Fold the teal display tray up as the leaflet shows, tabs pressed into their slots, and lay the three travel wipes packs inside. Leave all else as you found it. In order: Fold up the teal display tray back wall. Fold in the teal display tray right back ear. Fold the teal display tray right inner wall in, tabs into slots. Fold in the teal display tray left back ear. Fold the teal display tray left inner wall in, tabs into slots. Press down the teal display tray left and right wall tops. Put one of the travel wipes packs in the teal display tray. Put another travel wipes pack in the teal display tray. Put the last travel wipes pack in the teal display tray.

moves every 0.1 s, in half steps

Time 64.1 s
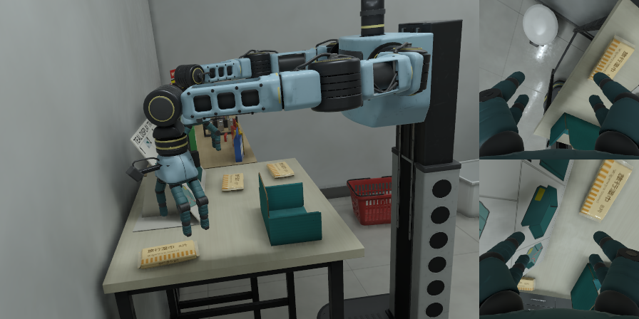C518 R461586543500600500593500536091t519447631i519554631m481553631r481447631e513534599 L464586427500600501445499583091t519553631i519446631m481446631r481553631e541530431

R502500502
B498503493
B495509479
B491517461
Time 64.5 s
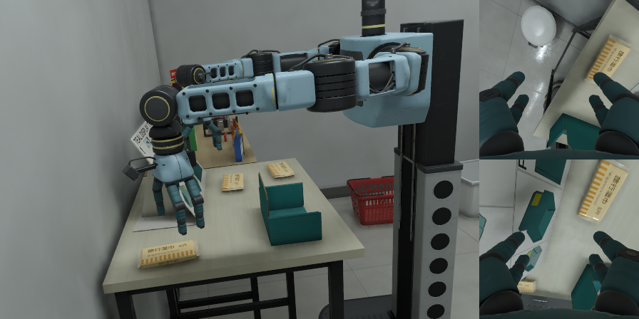C518 R462586545500600500594500534091t519447631i519554631m481553631r481447631e516534600 L462586429500600501447499585091t519553631i519446631m481446631r481553631e540530431

B487523446
B485528436
B484530432
B485529432
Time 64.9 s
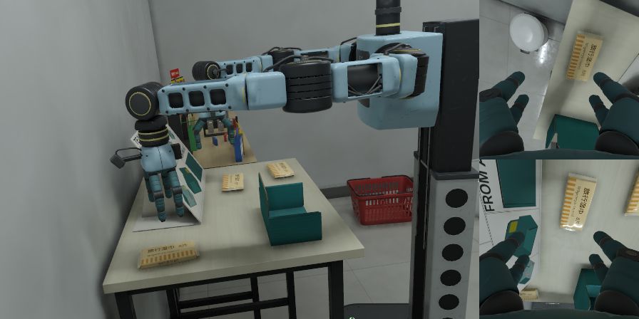C518 R473586560500600500599500515091t519447631i519554631m481553631r481447631e534534604 L451586446500600501464499593091t519553631i519446631m481446631r481553631e529530433

B486526438
B488521449
B491515465
B496507483
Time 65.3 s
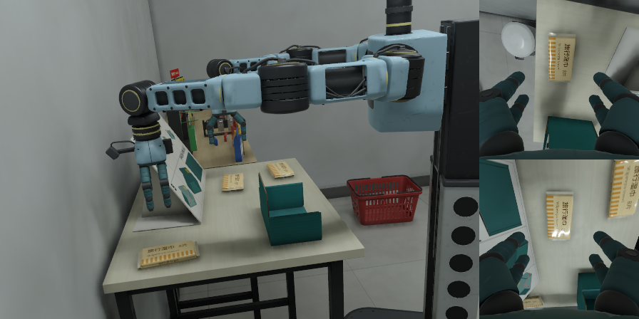C518 R482586569500600500600500503091t519447631i519554631m481553631r481447631e550534605 L445586459500600501476499597091t519553631i519446631m481446631r481553631e519530437

hold
hold
hold
hold
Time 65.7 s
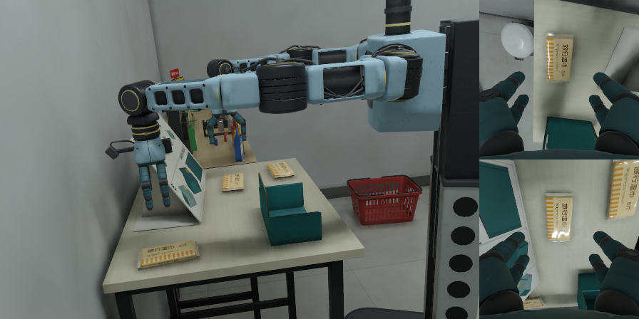C518 R482586570500600500600500502091t519447631i519554631m481553631r481447631e551534605 L444586460500600501477500597091t519553631i519446631m481446631r481553631e518530437

hold
R504500500 L506500500
R502514502e498516496 L504512502e496516508
R502532502e498534496 L502532504e498536508
